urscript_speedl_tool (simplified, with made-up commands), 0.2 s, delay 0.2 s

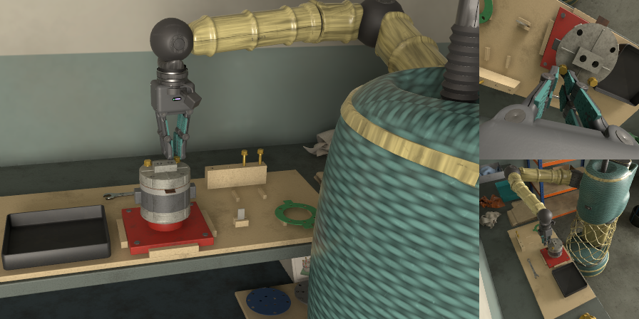R -126 461 1156, 0 100 0, -92 0 -40, 14. Base. Camera 642, 1 38 92, 100 -3 0

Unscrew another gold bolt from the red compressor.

speedl(in_tool([0.000, -0.031, -0.005, -0.01, -0.02, 1.42]), a=5)
rq_move(190)
set_base([0.000, 0.000, 0.00])
